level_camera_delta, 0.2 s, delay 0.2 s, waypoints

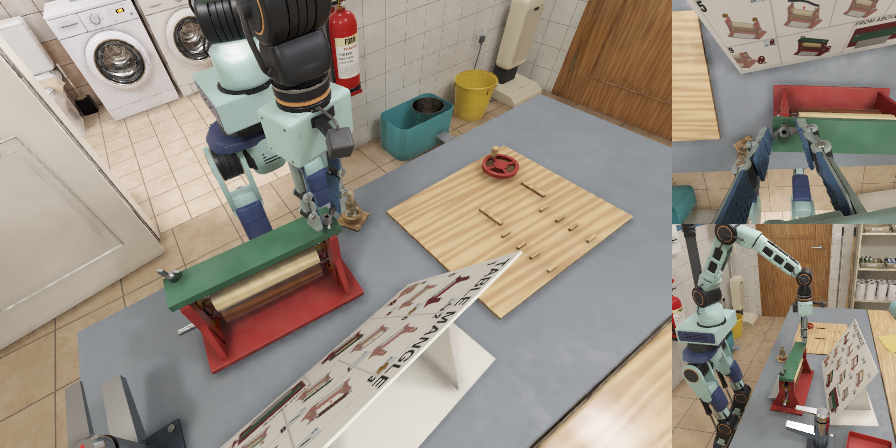R -57 364 352, 0 100 0, -72 0 -70, 36. Base. Camera 1407, -8 75 66, 99 11 0

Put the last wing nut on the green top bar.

R500510500500534500490 B500499500
